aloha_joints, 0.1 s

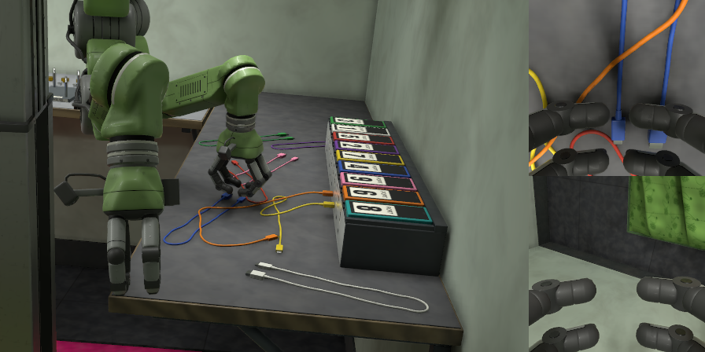R joints 80 -23 65 73 145 110 -27, 160 -661 129, 7 -40 -91, 1 91 -40, 26, tips 18 -21 130, 18 21 130, -18 21 130, -18 -21 131. L joints -43 -5 12 105 110 151 128, 343 -10 25, 6 11 -99, -87 49 0, 12, tips 18 15 129, 18 -13 129, -18 -13 129, -18 13 129. Torso joints 749. Base. Camera 190 -1385 523, 14 94 -31, 99 -12 8
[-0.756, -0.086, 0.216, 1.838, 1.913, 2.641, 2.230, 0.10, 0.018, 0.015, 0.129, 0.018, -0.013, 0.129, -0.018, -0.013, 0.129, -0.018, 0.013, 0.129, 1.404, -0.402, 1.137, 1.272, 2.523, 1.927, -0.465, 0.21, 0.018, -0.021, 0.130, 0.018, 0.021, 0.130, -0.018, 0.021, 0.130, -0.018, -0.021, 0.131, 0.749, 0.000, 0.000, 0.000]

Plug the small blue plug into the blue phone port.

[-0.776, -0.081, 0.203, 1.821, 1.876, 2.616, 2.254, 0.08, 0.018, 0.016, 0.130, 0.018, -0.014, 0.130, -0.018, -0.014, 0.130, -0.018, 0.014, 0.130, 1.404, -0.402, 1.137, 1.272, 2.523, 1.927, -0.465, 0.21, 0.018, -0.021, 0.131, 0.018, 0.021, 0.130, -0.018, 0.021, 0.130, -0.018, -0.021, 0.131, 0.749, 0.000, 0.000, 0.000]
